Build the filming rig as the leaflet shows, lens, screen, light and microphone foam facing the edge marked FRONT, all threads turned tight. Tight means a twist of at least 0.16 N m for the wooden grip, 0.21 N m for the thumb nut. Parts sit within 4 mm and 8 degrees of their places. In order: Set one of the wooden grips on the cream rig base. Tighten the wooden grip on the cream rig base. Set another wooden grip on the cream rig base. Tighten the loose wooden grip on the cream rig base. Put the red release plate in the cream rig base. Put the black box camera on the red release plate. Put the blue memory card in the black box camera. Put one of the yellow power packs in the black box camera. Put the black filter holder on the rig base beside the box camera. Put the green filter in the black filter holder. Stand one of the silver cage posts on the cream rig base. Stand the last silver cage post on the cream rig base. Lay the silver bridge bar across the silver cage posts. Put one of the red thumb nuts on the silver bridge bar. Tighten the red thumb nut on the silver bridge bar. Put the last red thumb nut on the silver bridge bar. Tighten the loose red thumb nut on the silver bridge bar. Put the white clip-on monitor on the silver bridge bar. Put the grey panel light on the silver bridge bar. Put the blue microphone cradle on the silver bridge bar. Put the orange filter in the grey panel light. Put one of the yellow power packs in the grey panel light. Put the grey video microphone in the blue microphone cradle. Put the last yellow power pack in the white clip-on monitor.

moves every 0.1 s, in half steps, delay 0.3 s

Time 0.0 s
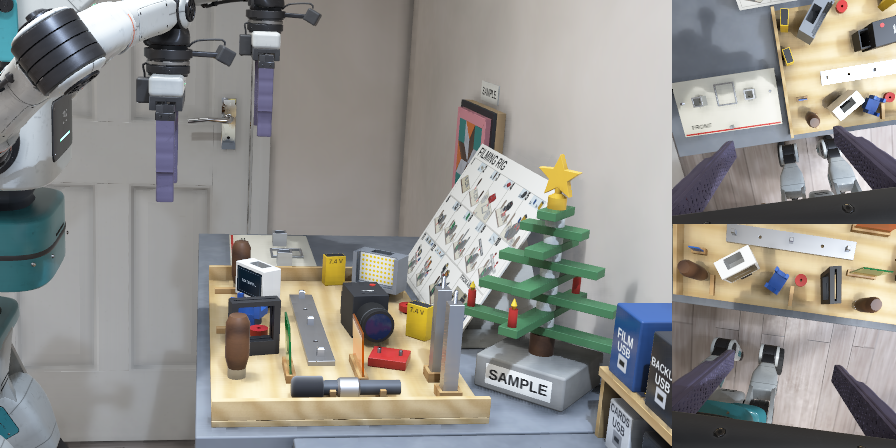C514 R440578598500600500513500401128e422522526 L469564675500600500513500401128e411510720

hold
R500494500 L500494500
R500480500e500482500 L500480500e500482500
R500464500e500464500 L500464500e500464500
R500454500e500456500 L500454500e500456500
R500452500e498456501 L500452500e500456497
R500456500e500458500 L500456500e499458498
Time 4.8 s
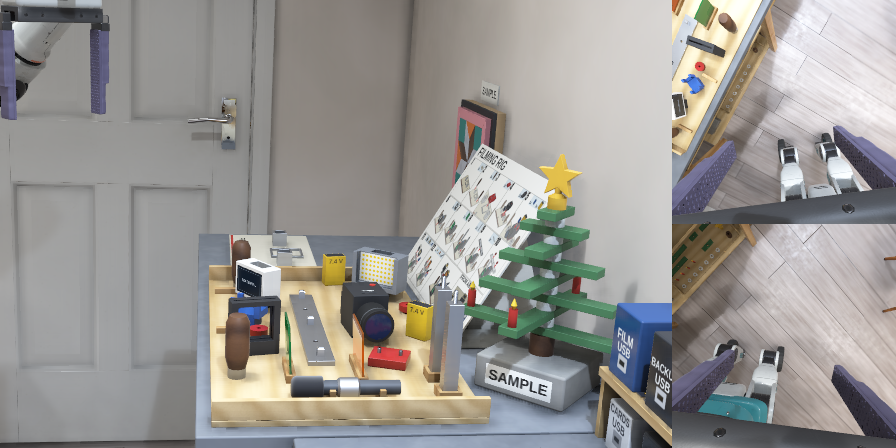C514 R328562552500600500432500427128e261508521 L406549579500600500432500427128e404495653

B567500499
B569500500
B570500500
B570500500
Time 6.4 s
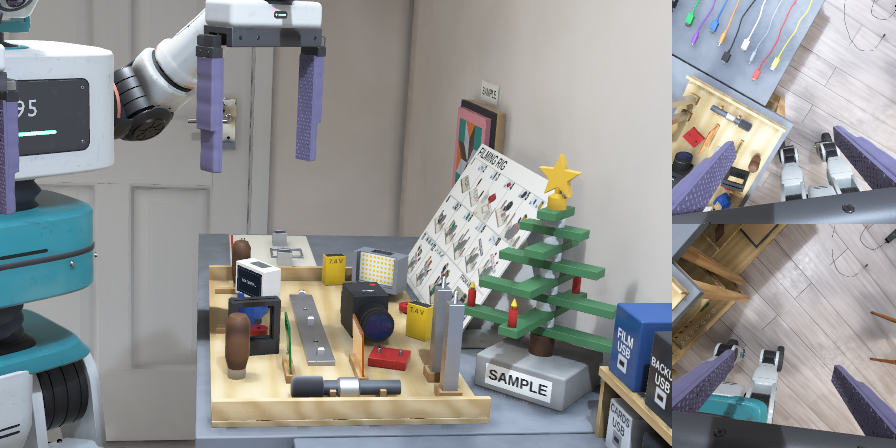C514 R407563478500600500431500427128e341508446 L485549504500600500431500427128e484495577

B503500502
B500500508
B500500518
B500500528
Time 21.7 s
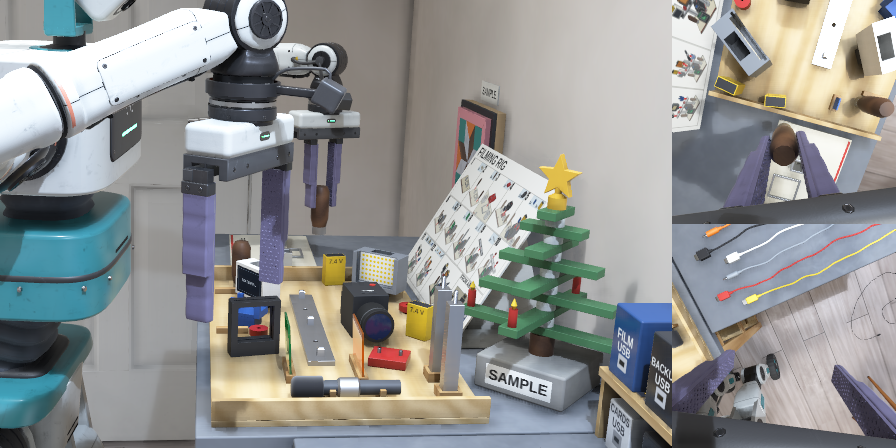C514 R481576469500600500460500408128e424536429 L498601686500600499421499439033e424535700

L505516522502490499500
hold
hold
L500500500
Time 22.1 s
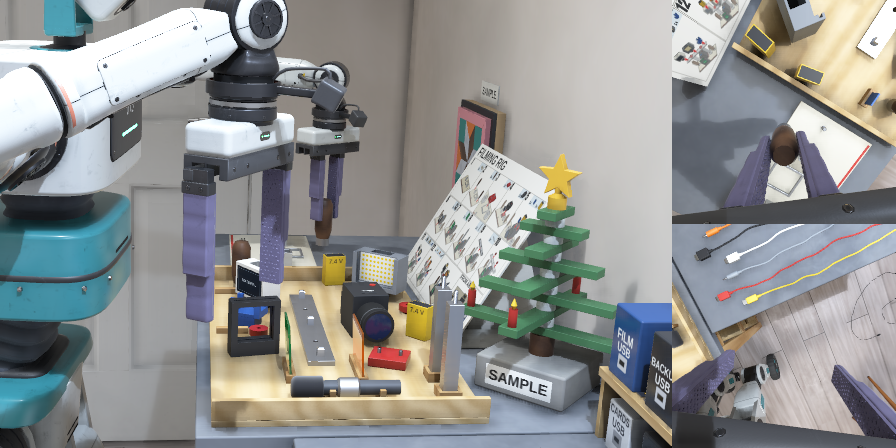C514 R481576469500600500460500408128e424536429 L500608696499600500433499426033e425537701

B500500501
B500500511
B500500528
R501500502 L497500502500498500500 B500500544
B500500550
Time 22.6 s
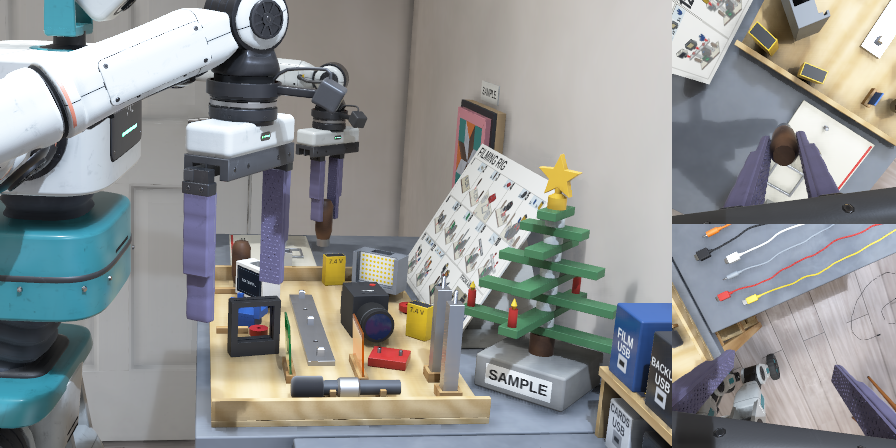C514 R482576470500600500461500408128e426536429 L498608697500600500434500425033e423537701

L498500501 B500500546
R500500500 B500500533
B500500515
R499500498 L503498498
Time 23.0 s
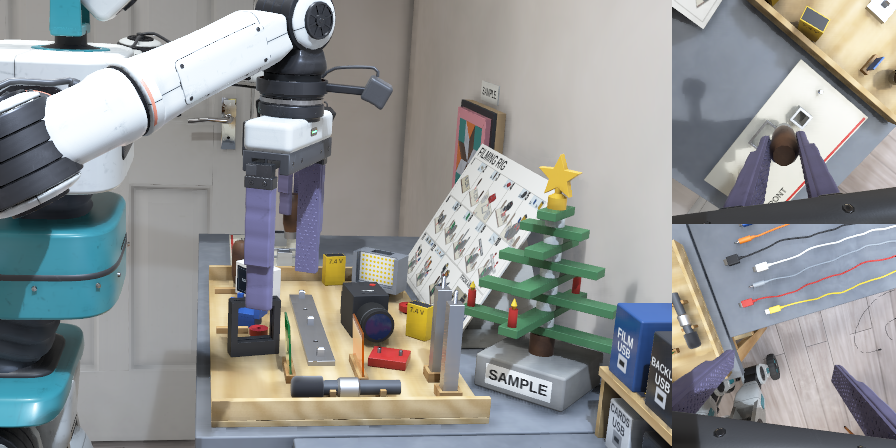C514 R494576483500600500474500403128e444536435 L478609711500600500446500416033e403537703

hold
hold
hold
hold
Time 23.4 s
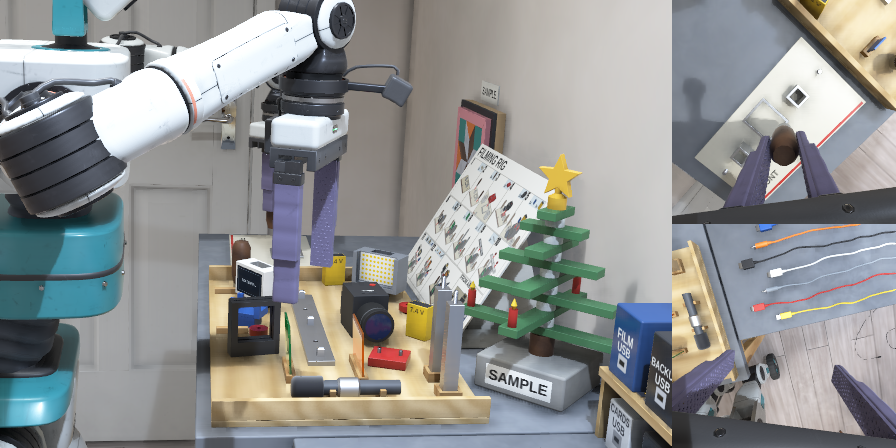C514 R496576486500600500477500403128e448536436 L475608712500600500448500415033e400537703

L499496524500488500500
L499494554500474500500
L499492582500458500500
L499490602500448500500
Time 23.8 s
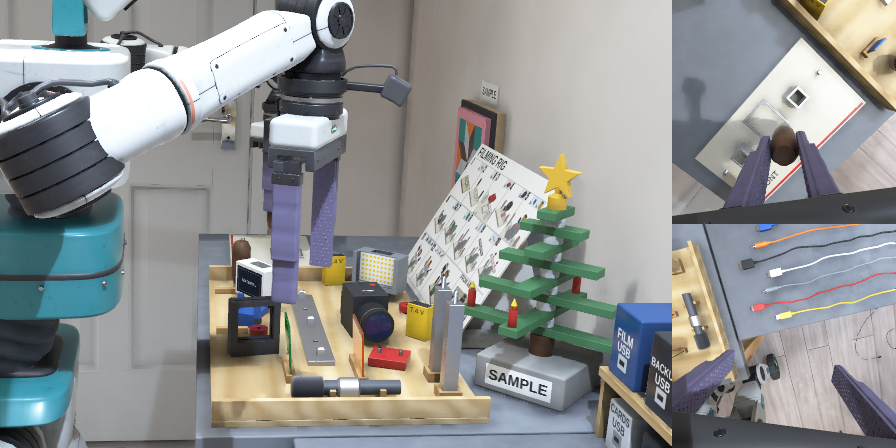C514 R496576486500600500477500403128e447536436 L475608714500600500451500413033e400537703

L498488614500442500500
L498492611503444500500
L499504592504454499500
L501518568503466500500
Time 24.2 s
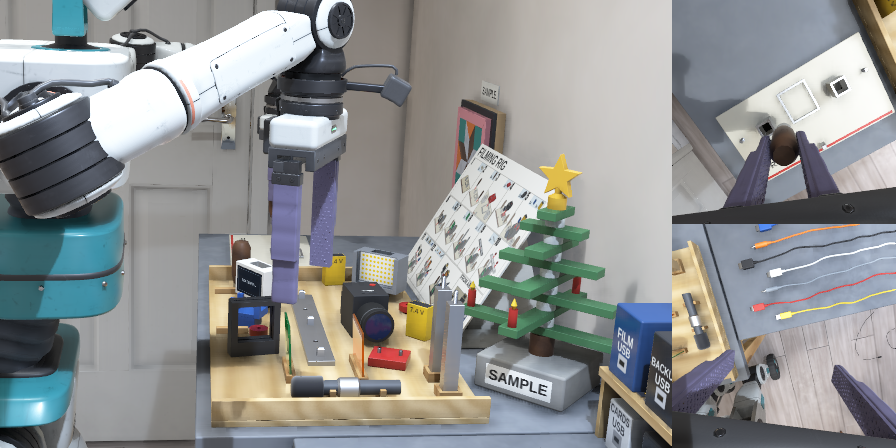C514 R496576486500600500477500403128e447536436 L474606735500600498486498401033e408536703

L501534540503480500500
L501544517503492500500
L499532506
L498514501
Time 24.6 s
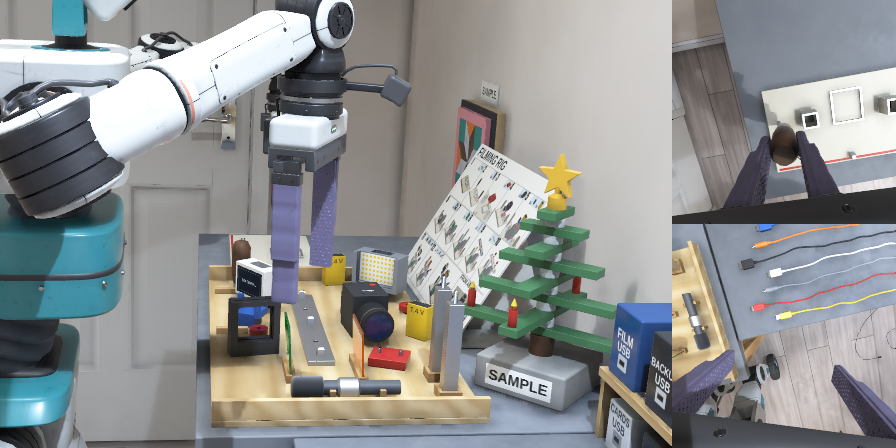C514 R496576486500600500477500403128e447536436 L474610750500600499513499401033e419538700

L500506500
L500504500
hold
hold
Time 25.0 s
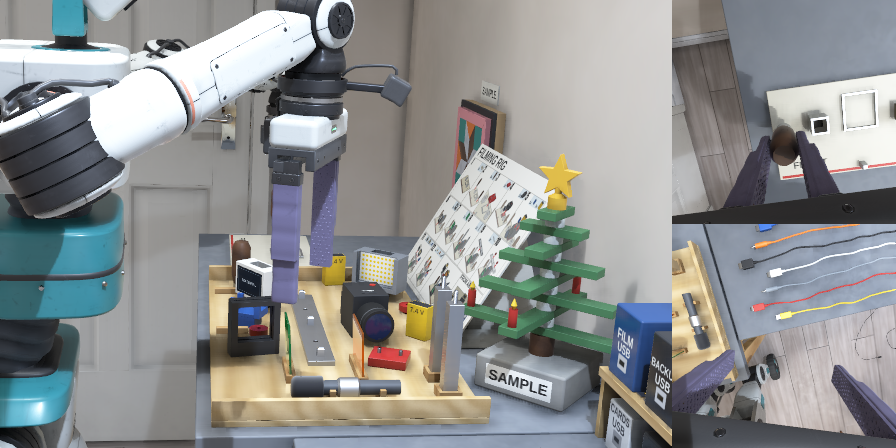C514 R496576486500600500477500403128e447536436 L474615751500600500513500401033e420539700

hold
L500500500
L499504498
L500508497
L500510500
L500510500500500497500
L500510500
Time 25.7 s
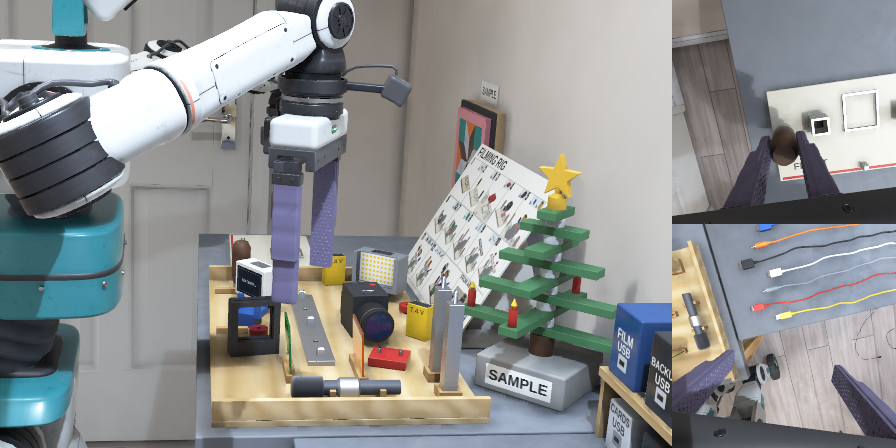C514 R496576486500600500477500403128e448536436 L474615751500600500513500401033e420540700

L500508500
L502510499
L502510499
L500510500
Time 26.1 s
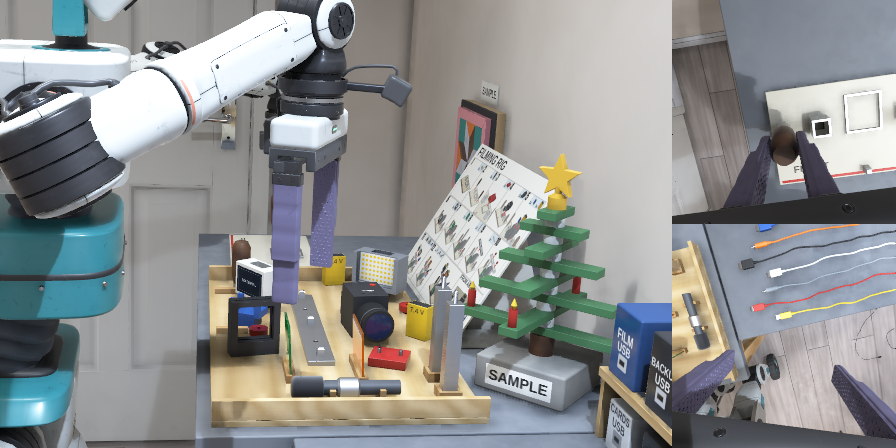C514 R496576486500600500477500403128e448536436 L474618751501600500513500401033e419541701

L500512500
L500500500
hold
hold
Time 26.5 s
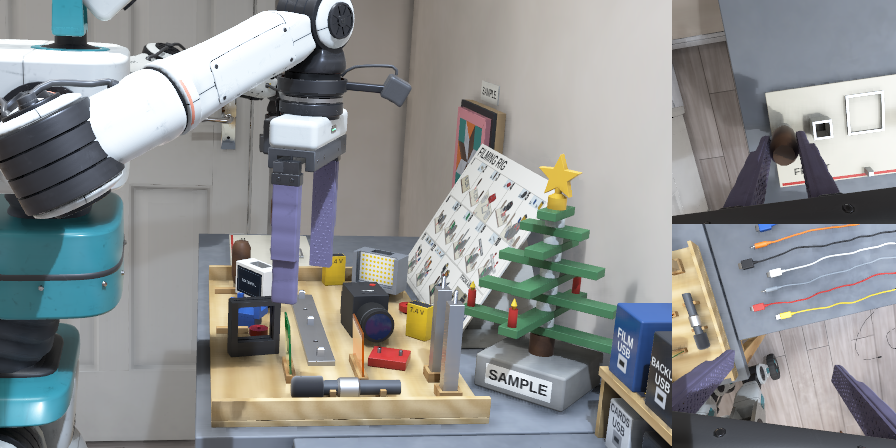C514 R496576485500600500477500403128e447536436 L474619751501600500513500401033e419541700

hold
hold
hold
L502500499500544500500
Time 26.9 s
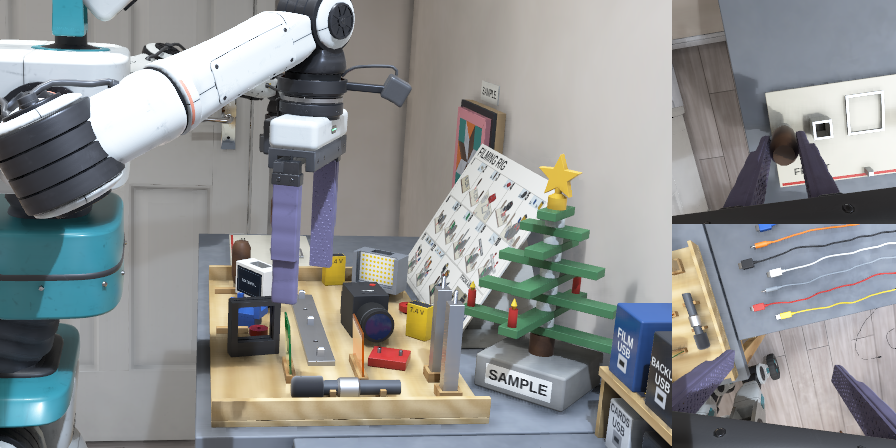C514 R496576486500600500477500403128e447536436 L474619751501600500513500401033e419541701

L502502499500588500500
L500502500500602500500
L500502500501602502500
L500502500501604502500
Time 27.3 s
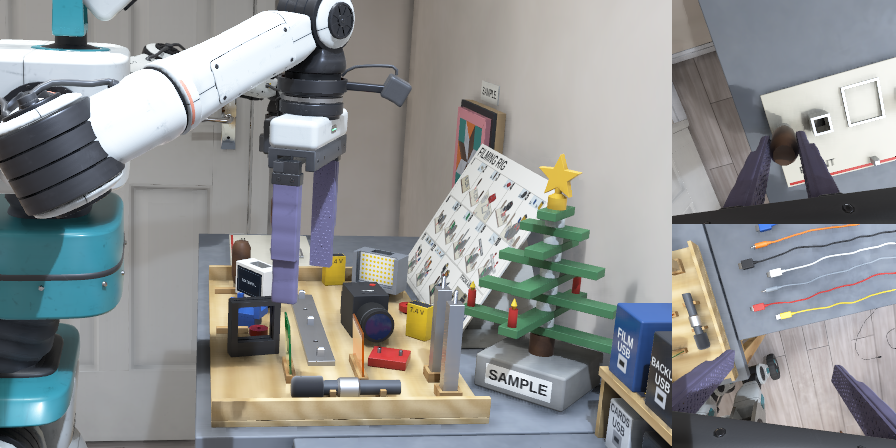C514 R496576486500600500477500403128e448536436 L474619751501600500481500402033e419541701

L500502500502604499500
L500502500502604499500
L500502500502604499500
L501502502502604499500
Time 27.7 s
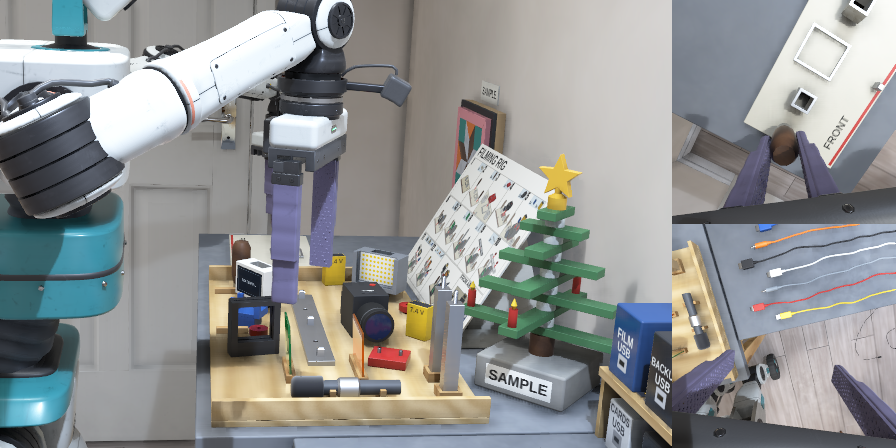C514 R496576486500600500477500403128e448536436 L474619751501600499417500444033e419542701

L503502500502604499500
L503502500502604499500e497498500
L503502500502604499500
L503502500502604499500
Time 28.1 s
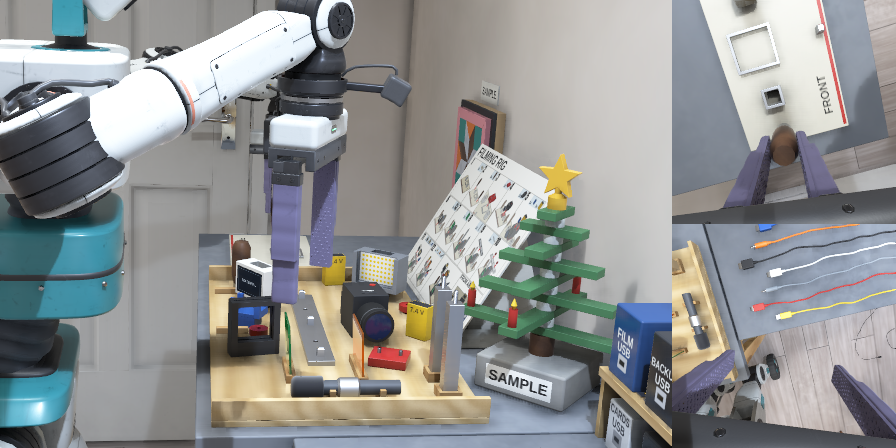C514 R496576486500600500477500403128e448536436 L474619751500600499402500520033e419543701

L503502500500604497500
L503502500500604497500
L503502500500604497500
L503502500500604497500
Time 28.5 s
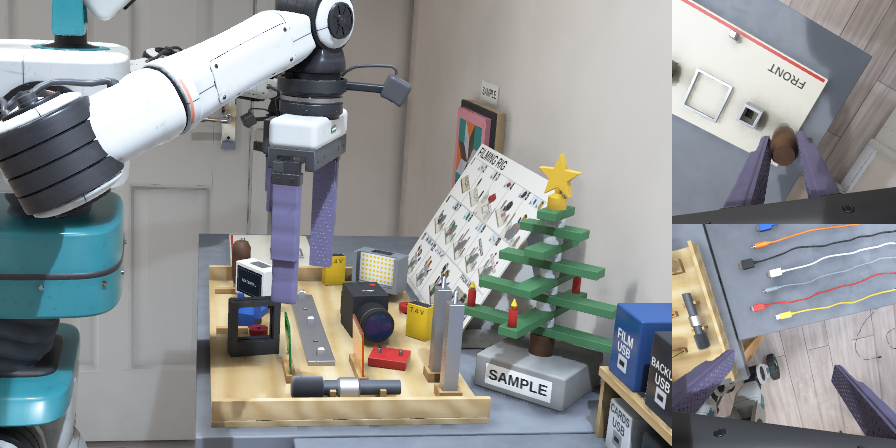C514 R496576486500600500477500403128e447536436 L474619751500600500445500583033e419543701

L503502500500604497500
L503502500500604497500e500494500
L503502498500604497500
L503502498500604500500
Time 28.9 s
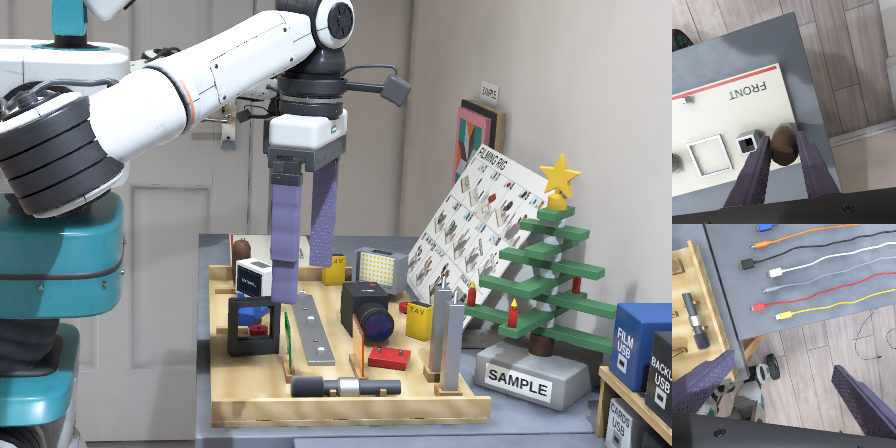C514 R496576486500600500477500403128e447536436 L474619751500600500521500598033e419544701

L502502499500606500500
L502502499499606498500
L502502499500604500500
L502502499500604500500
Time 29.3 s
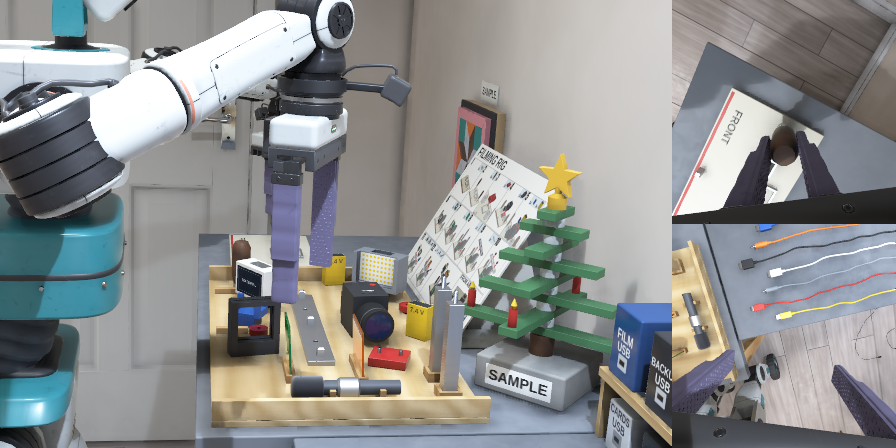C514 R496576486500600500477500403128e448536436 L474619751500600500584500554033e419543701

L502502499500600500500
L502502499500586500500
L502502499500566500510
L502502499500538500508
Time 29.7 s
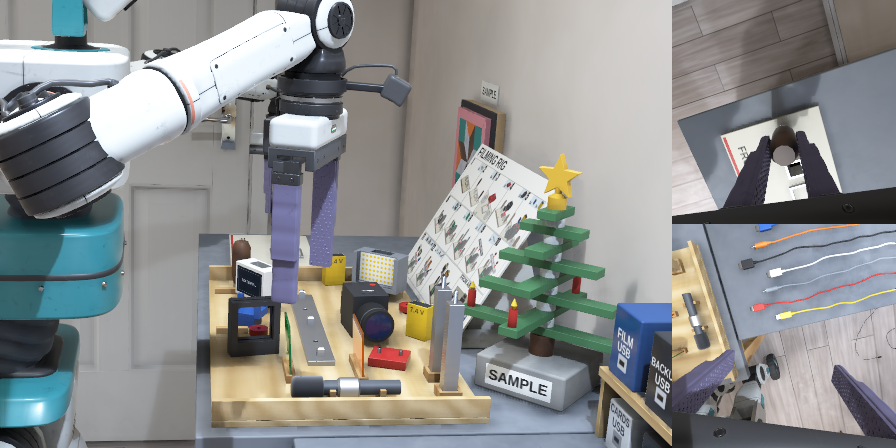C514 R496576486500600500477500403128e448536436 L474619751500600500599500488033e419544701

hold
hold
L500500500500496500500
L498500501500484500500
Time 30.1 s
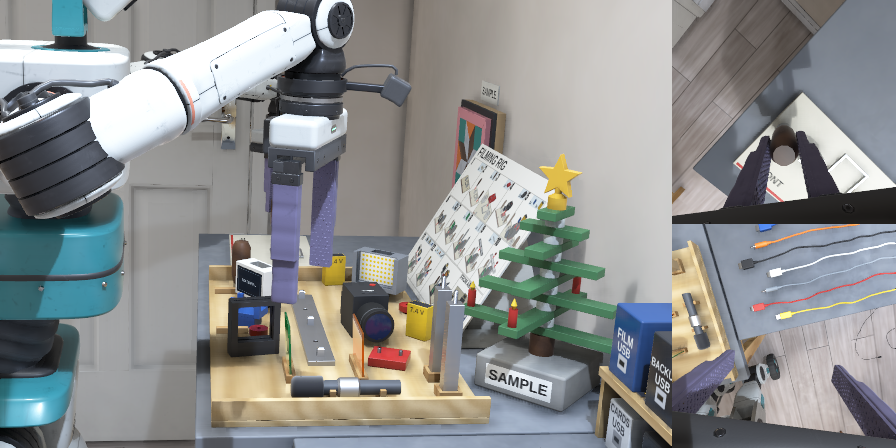C514 R496576486500600500477500403128e448536436 L474619751500600500586500449042e419544701

L498500501500466500500
L500500500500434500500
L500500500500404500500
Re500502500 L500500500500392500500e497492500
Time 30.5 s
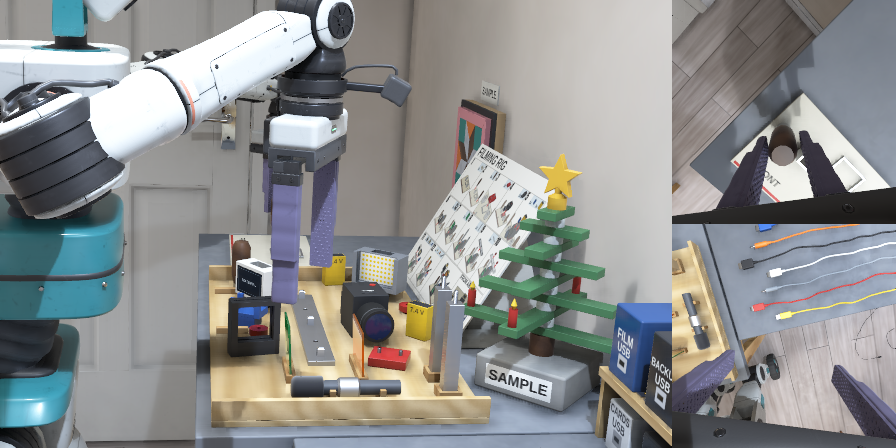C514 R496576486500600500477500403128e448536436 L474620751500600500590500457041e419544701

L500500500499390498500
L500498500499390498500
L498500501500390500500
L500500500500390500500
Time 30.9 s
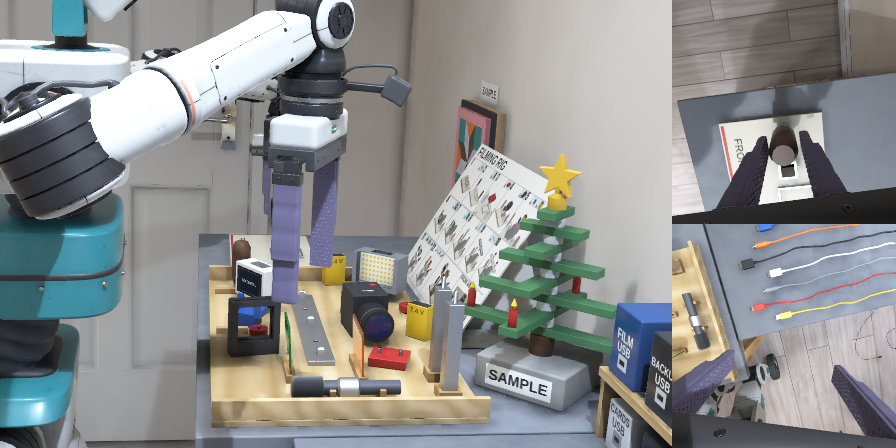C514 R496576486500600500477500403128e448536436 L474620751500600500597500526041e419544701

L500500500500390500500
L500500500500390500500
L500500500500392500500
L500500500500392500500
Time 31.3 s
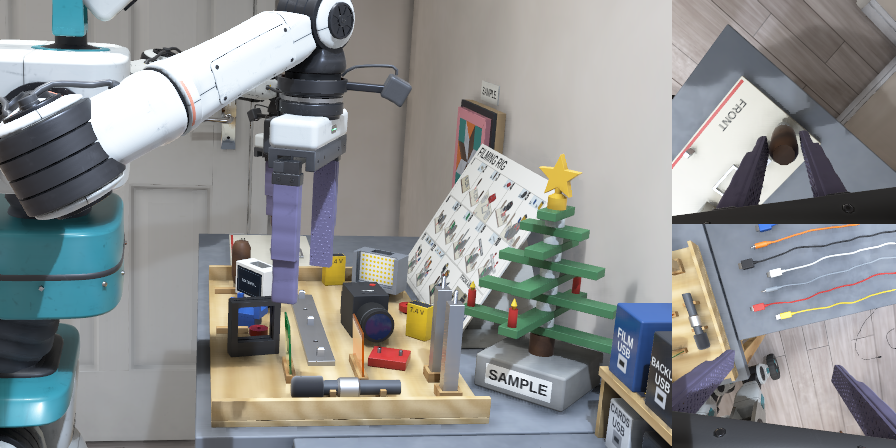C514 R496576486500600500477500403128e448536436 L474619751501600500545500589041e419543701

L500500500499390498500e503492500
L502500499499390498500
L502500499500390500500
L500500500498390501500
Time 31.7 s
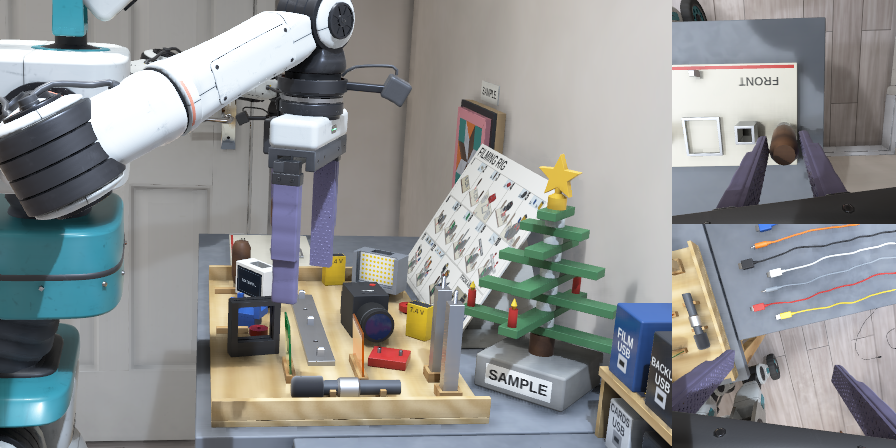C514 R496576486500600500477500403128e448536436 L474620751500600500455500589041e419543701

L500500500500390500500
L500500500500390500500
L498500501500390500500
L500500500500392500500
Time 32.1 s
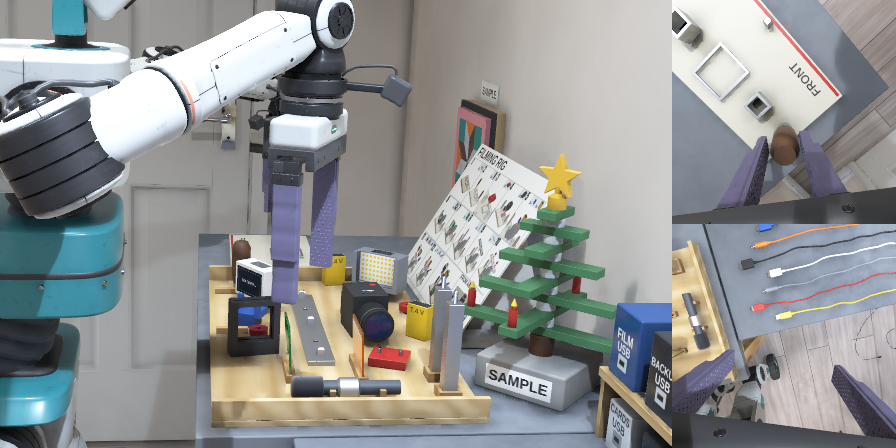C514 R496576486500600500477500403128e448536436 L474619751501600500403501526041e419542701

L500500500500392500500
L500500500498390501500
L500500500497390500500e505494496
L500500500500390500500
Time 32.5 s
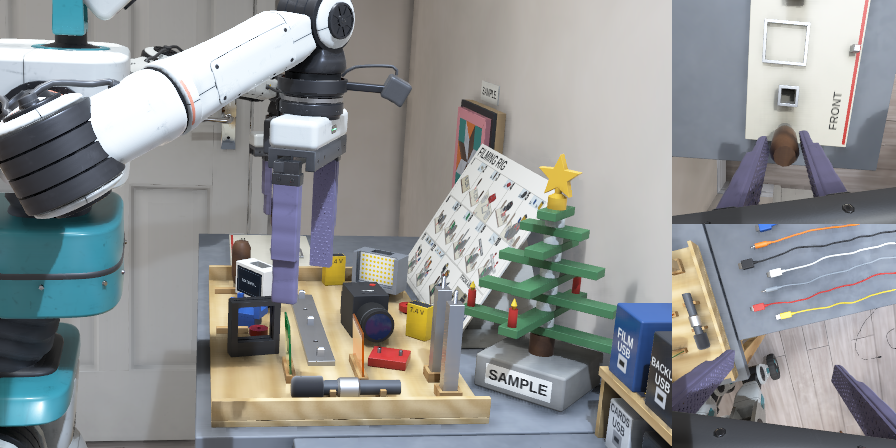C514 R496576486500600500477500403128e448536436 L474619751501600500416501446041e418542701

L500500500500392500500
L500500500500400500500
L500500500498416501480
L500500500500448500500
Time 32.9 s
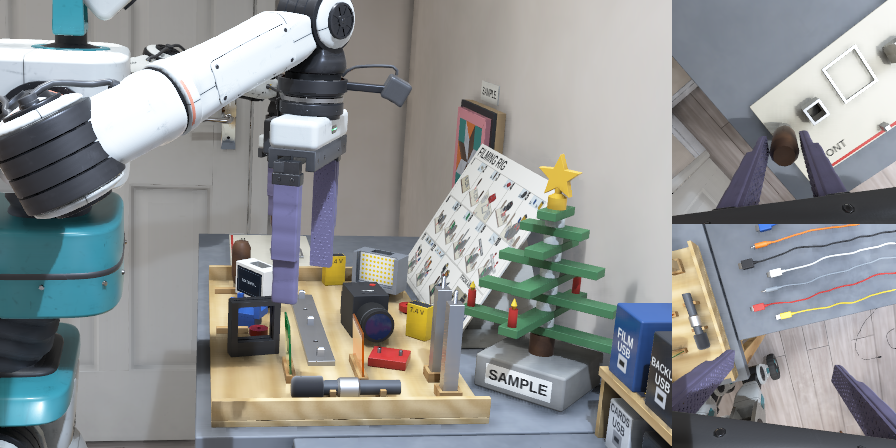C514 R496576486500600500477500403128e448536436 L474619751500600500473500404041e419542701

L500500497500480500500
L499500498
L500500500
hold
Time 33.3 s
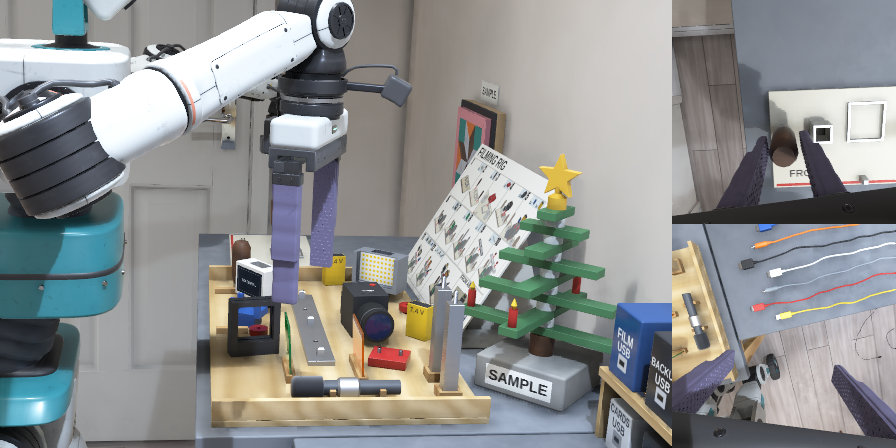C514 R496576486500600500477500403128e448536436 L474619751500600500525500403041e419541701

hold
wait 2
L502500499500544500500
L502500499500590500500
L502500499500606500500
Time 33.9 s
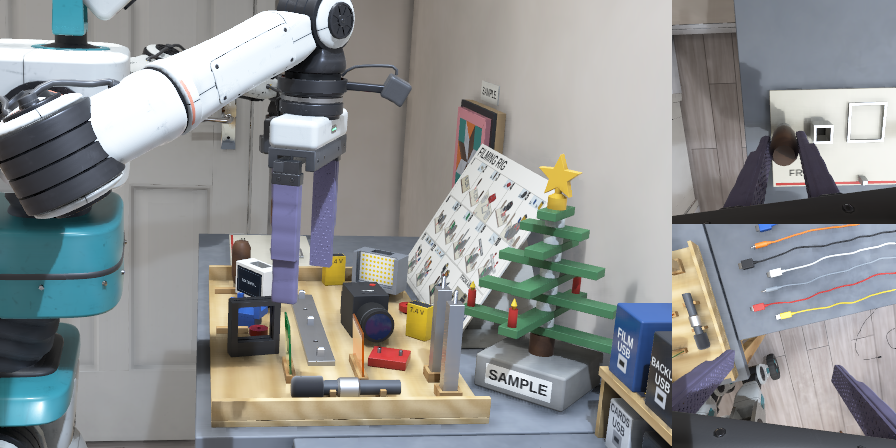C514 R496576486500600500477500403128e448536436 L474619751500600500525500403033e419541701

L500500500500606500500
L500500500500606500500
L500500500500606500500e503494498
L502500499500606500500
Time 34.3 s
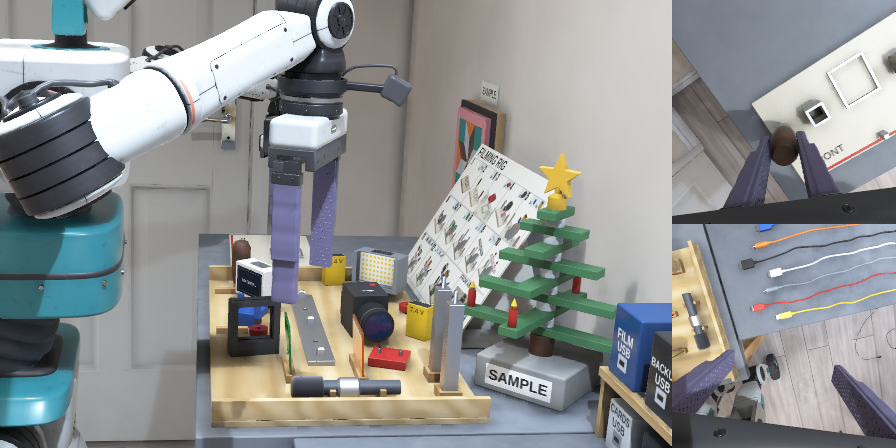C514 R496576486500600500477500403128e448536436 L474619751500600500453500412033e419542701

L502500499500606500500
L502500499502606499500
L500500500502606499500
L503500500500606500500
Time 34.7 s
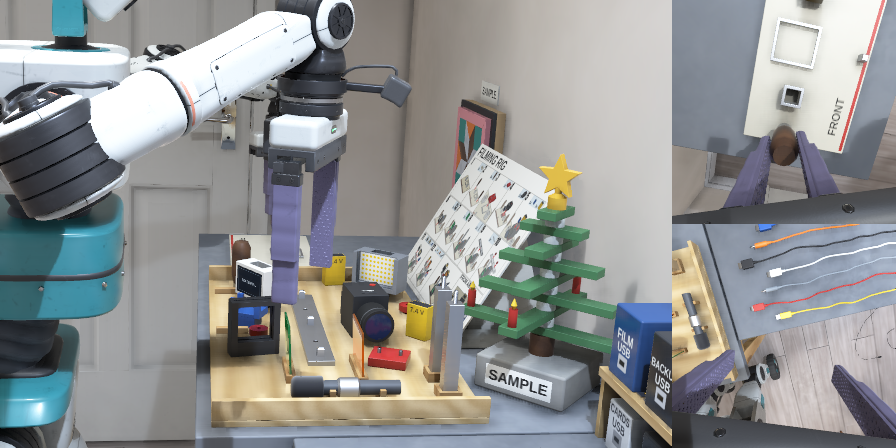C514 R496576486500600500477500403128e448536436 L474620751500600500404500473033e419542700

L503500500502608499500
L503500500502608499500
L503502500500606500500
L503502500502606499500
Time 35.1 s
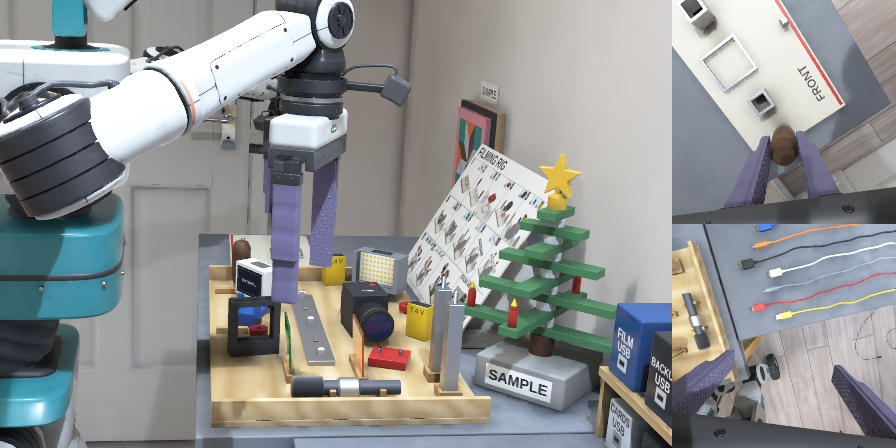C514 R496576486500600500477500403128e448536436 L474620751500600500414500551033e419543701

L503502500500606497500
L503502500500606500500
L503502500500606500500
L502502499500606500500e499496498
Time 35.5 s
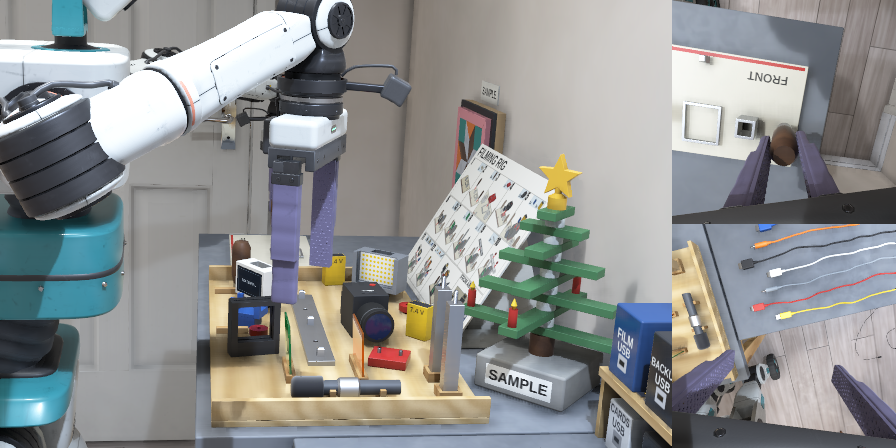C514 R496576486500600500477500403128e448536436 L474620751500600500477500597033e419543701

L502502499500608500500
L502502499500608500500
L502502499500606500500
L502502499500606500500
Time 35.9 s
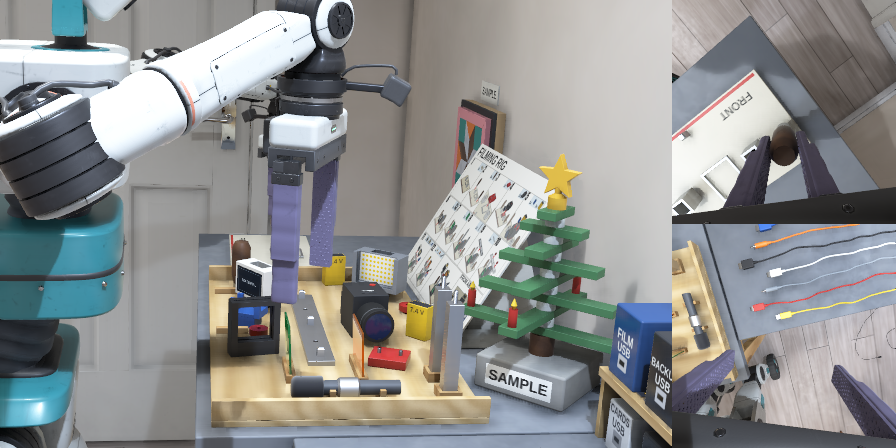C514 R496576486500600500477500403128e448536436 L474620751500600500555500584033e419543701

L502502499500606500500
L502502499500606500500
L502502499500604500500
L502502499499590498500
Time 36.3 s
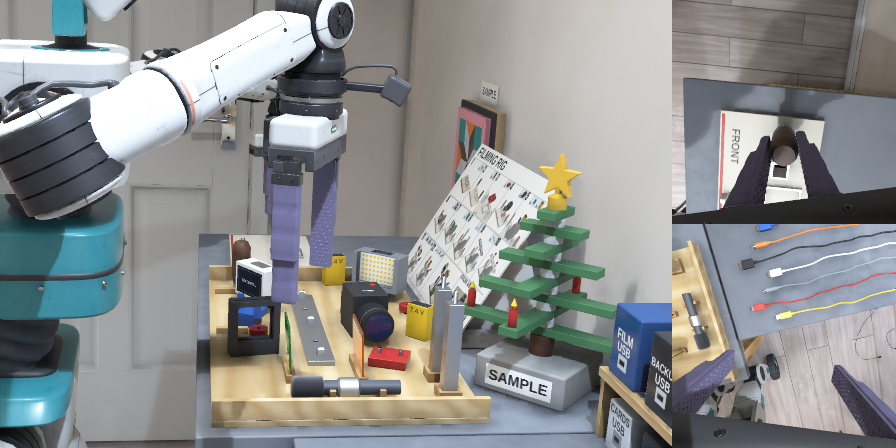C514 R496576486500600500477500403128e448536436 L474620751500600500596500528033e419544701

L502502499499568498510
L502500499500538500508
hold
hold
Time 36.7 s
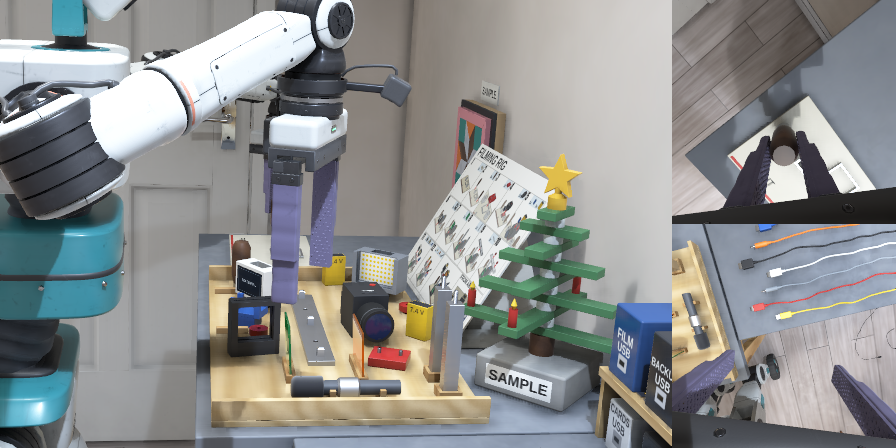C514 R496576486500600500477500403128e448536436 L474620751500600500591500458033e419545701

hold
hold
L498502501500498500500
L500500500500484500500
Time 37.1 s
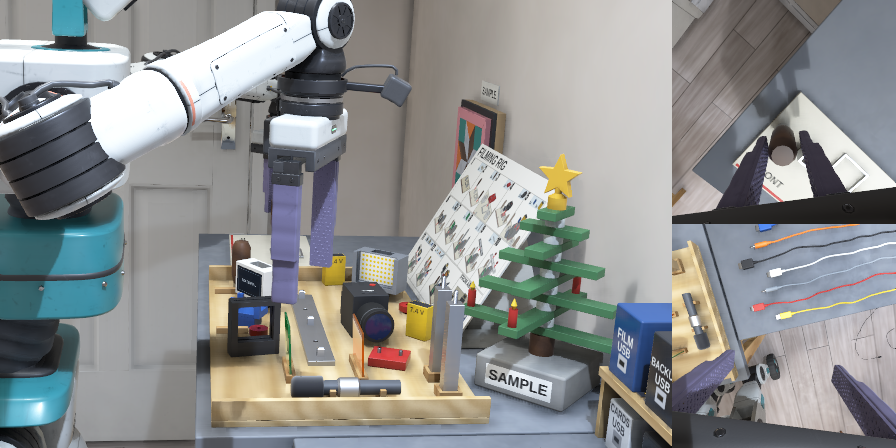C514 R496576486500600500477500403128e448536436 L474620751500600500586500449041e419545701

L500500500500464500500
Re500502500 L500500500500434500500e497492500
L500500500500406500500
L500498500500392500500
L500500500500390500500
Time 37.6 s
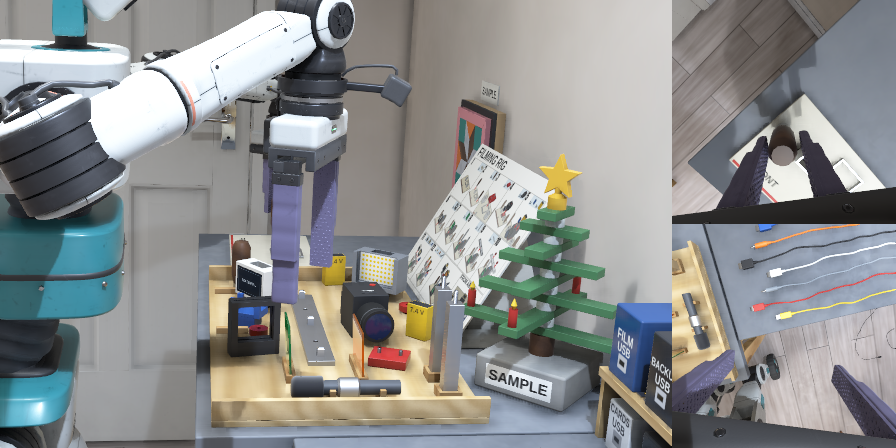C514 R496576486500600500477500403128e448537436 L474620751500600500594500467041e419544701

L498500501499390498500
L500500500499390498500
L499500498500390500500
L500500500500392500500
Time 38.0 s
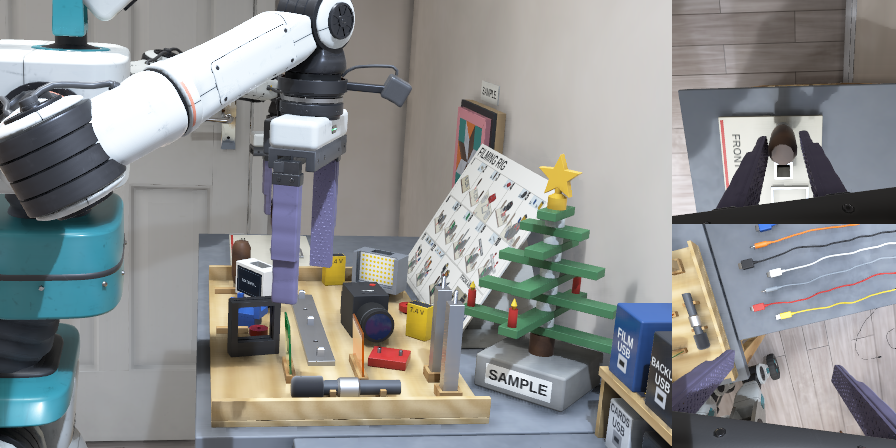C514 R496576486500600500477500403128e448537436 L474620751500600500589500545041e419544701

L500500500500390500500e502494499
L500502500500390500500
L500500500500390500500
L500500500499390498500
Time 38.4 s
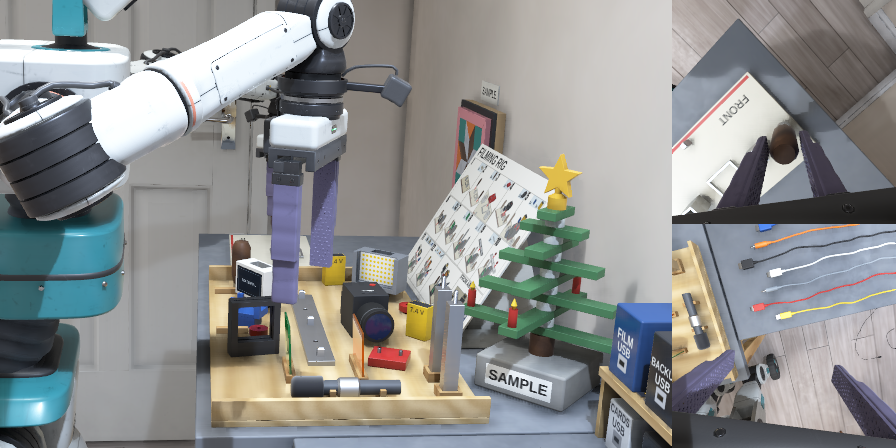C514 R496576486500600500477500403128e448537436 L474620751501600500537500593041e418544701

L500500500499390498500
L500500500500392500500
L500500500500392500500
L500500500500390500500e504490499
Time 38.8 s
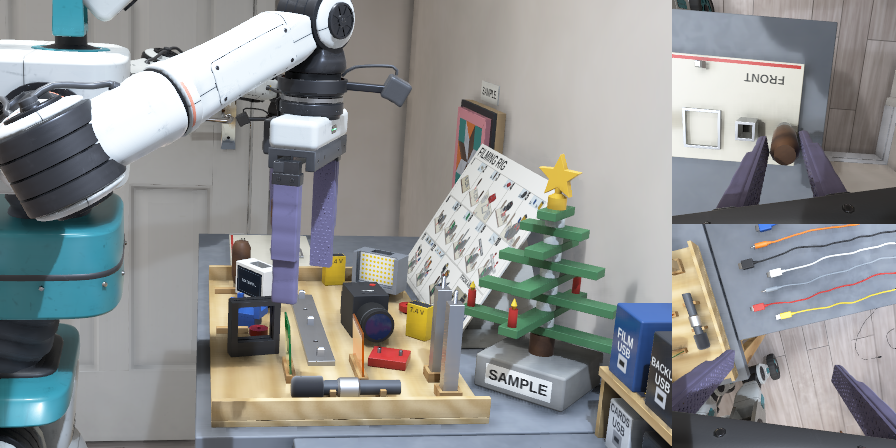C514 R496576486500600500477500403128e448537436 L474620751501600500446500584041e418543701

L500500500498390501500
L500498500500390500500
L500500500500390500500
L500500500500390500500
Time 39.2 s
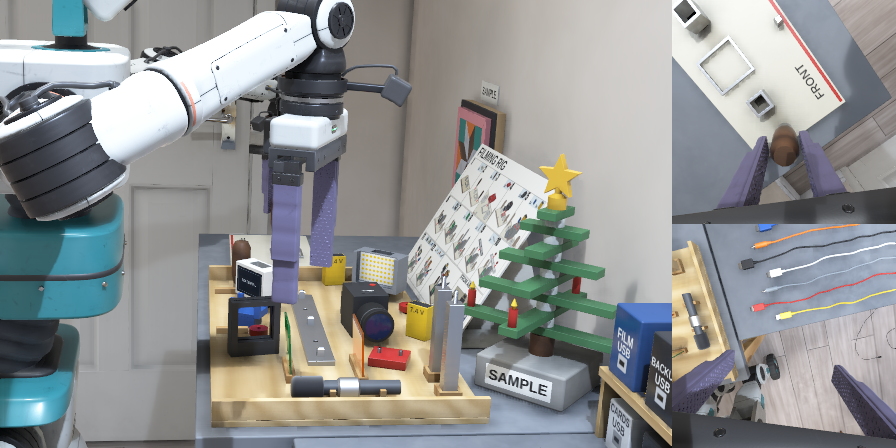C514 R496576486500600500477500403128e448537436 L474620751501600500404501527041e419542701

L500500500498390501500
L500500500500390500500
L500500500500392500500
L500500500499392498500
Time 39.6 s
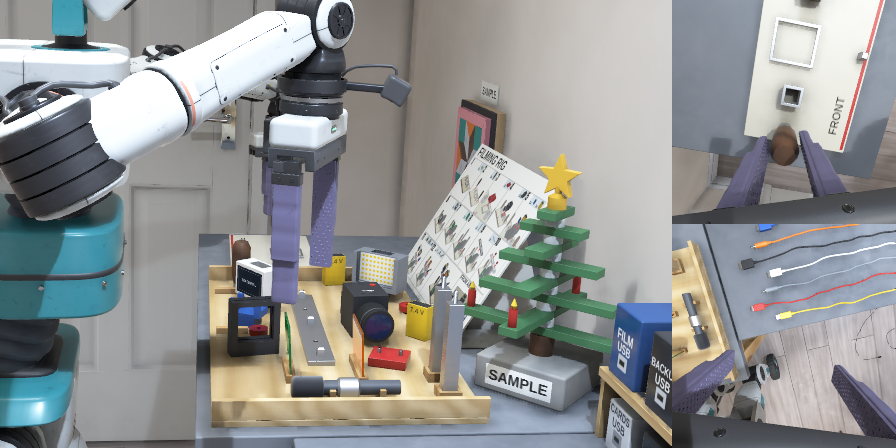C514 R496576486500600500477500403128e448537436 L474620751500600500416500446041e419542701

L502500499499400498500
L500500500498416501480
L500500500498448501500
L500500500500480500500
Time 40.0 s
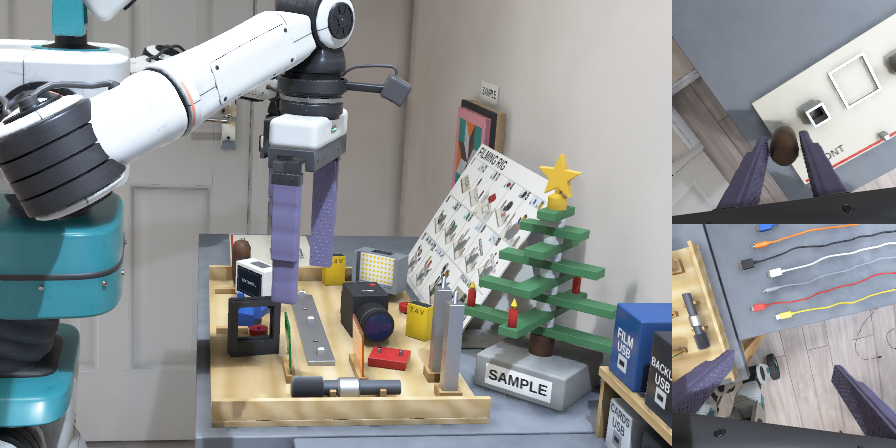C514 R496576486500600500477500403128e448537436 L474620751501600500492500400041e419542701

hold
L499500498
hold
hold
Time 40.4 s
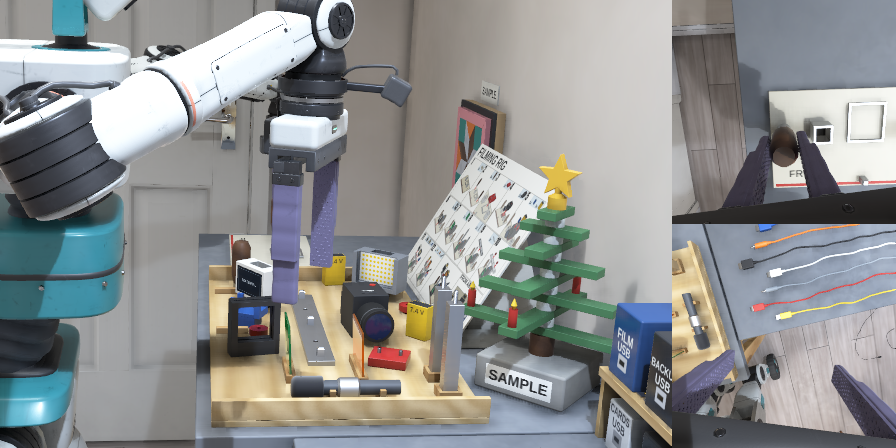C514 R496576486500600500477500403128e448537436 L474620751500600500524500403033e419542700

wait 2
L499500498500544500500
L499500498500590500500
L499500498500606500500e502494499
L499500498500608500500
L500500500500608500500
